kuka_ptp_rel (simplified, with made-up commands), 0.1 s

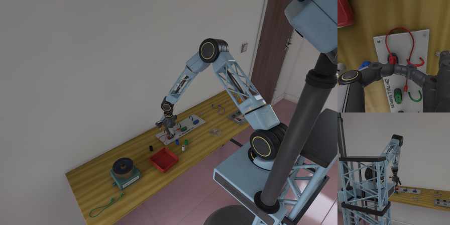R joints 9 50 21 104 -38 29 48, 724 74 61, 6 -1 -100, 98 -17 7, 0, tips 0 -11 158, 30 104 173, 0 8 161, -30 107 171. Torso joints 586. Base. Camera -171 717 1051, 65 -48 -59, -62 -79 -5

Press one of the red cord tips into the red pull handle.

GRIP(3.8)
SET_thumb({thumb_x 0.0, thumb_y -6.6, thumb_z 1.5})
SET_index({index_x 0.0, index_y 3.3, index_z -2.3})
SET_middle({middle_x 0.0, middle_y 9.1, middle_z 3.0})
SET_ring({ring_x 0.0, ring_y 1.8, ring_z -1.8})
